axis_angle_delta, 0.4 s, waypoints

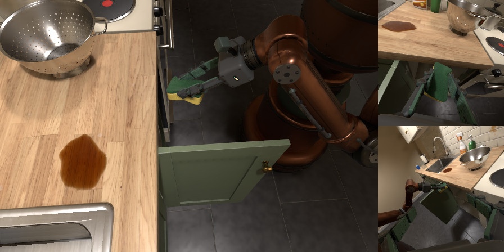R 460 -84 626, 38 82 -43, 83 -51 -23, 138. L 613 267 411, 75 -14 -64, -18 -98 0, 43. Camera 633 678 924, -3 -49 -87, -100 7 -1

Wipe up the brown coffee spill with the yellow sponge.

right position: 0.0 -0.1 0.0; rotation: -0.74 0.50 -0.45 0.3
left position: 6.6 8.6 6.0; rotation: -0.01 0.00 1.00 8.2; gripper: 4.2
